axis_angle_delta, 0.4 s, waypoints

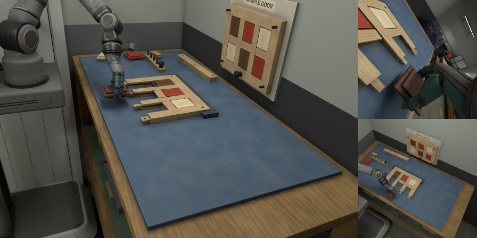R 331 -238 61, -16 -1 -99, -1 -100 1, 68, tips 13 0 105, 18 80 106, 3 81 105. Base. Camera 146 -1148 482, 37 79 -49, 92 -39 6

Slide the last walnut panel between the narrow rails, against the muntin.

position: 0.2 -1.1 -3.5; rotation: -0.42 -0.18 0.89 1.3; gripper: 5.3; thumb: 0.0 1.4 0.1; index: 0.0 -0.8 0.1; middle: 0.0 -0.5 0.0
base: 0.0 0.0 0.0
